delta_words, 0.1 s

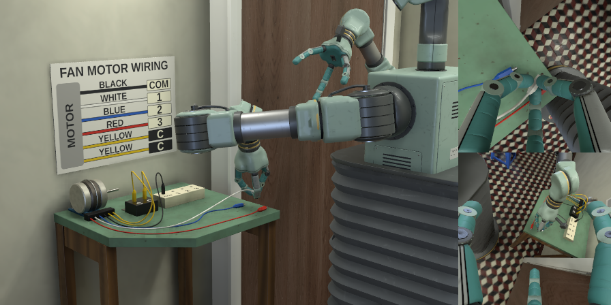R 248 181 1726, -51 63 -59, -73 5 68, 142, tips 0 -82 147, 71 41 147, -71 41 147. L 70 487 1668, 12 93 34, 76 -30 58, 6, tips 0 11 144, 10 -4 145, -10 -5 145. Base. Camera 534, 0 22 98, 100 0 0

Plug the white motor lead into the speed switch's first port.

R right 0 tipaway 0 L left 18 up 25 away 4 tipaway 3 cw 3 tipleft 9 open 15t500481488i468515473m533515473 B500500500
